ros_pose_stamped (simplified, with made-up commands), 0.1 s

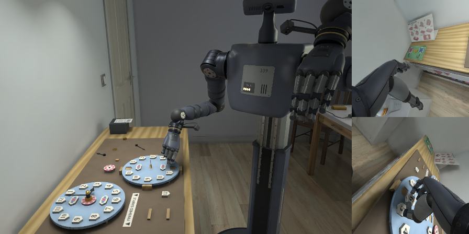R 291 -313 57, 20 -22 -96, 74 67 0, 13, tips 18 27 106, 18 66 108, 7 45 63, -10 42 56, -22 42 51. L 475 268 456, 0 0 -100, -100 0 0, 96, tips 15 12 123, 21 -106 124, 4 -106 125, -12 -107 122, -28 -104 102. Base. Camera 1042 403 607, -71 -64 -30, -66 75 -2
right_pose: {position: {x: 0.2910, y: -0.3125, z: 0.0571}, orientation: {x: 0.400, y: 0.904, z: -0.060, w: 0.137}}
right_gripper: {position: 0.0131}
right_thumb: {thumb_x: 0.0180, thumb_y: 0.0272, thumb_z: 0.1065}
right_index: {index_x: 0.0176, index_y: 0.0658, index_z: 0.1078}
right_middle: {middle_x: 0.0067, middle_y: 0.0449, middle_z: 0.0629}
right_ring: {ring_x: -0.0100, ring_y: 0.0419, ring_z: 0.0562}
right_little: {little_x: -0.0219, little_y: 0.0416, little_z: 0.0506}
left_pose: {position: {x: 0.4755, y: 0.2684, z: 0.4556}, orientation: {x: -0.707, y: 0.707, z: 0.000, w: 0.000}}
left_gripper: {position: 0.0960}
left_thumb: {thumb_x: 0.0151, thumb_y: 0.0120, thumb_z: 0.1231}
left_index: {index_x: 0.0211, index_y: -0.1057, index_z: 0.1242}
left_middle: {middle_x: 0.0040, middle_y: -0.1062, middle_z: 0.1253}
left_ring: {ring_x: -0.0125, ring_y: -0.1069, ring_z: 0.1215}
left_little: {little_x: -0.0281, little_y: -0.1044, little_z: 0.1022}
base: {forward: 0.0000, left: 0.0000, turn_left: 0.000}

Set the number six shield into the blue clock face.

right_pose: {position: {x: 0.2977, y: -0.2912, z: 0.0501}, orientation: {x: 0.413, y: 0.898, z: -0.063, w: 0.136}}
right_gripper: {position: 0.0000}
right_thumb: {thumb_x: 0.0181, thumb_y: 0.0327, thumb_z: 0.1040}
right_index: {index_x: 0.0184, index_y: 0.0597, index_z: 0.1052}
right_ring: {ring_x: -0.0105, ring_y: 0.0414, ring_z: 0.0569}
right_little: {little_x: -0.0216, little_y: 0.0416, little_z: 0.0504}
left_pose: {position: {x: 0.4755, y: 0.2681, z: 0.4558}, orientation: {x: -0.707, y: 0.707, z: 0.000, w: 0.000}}
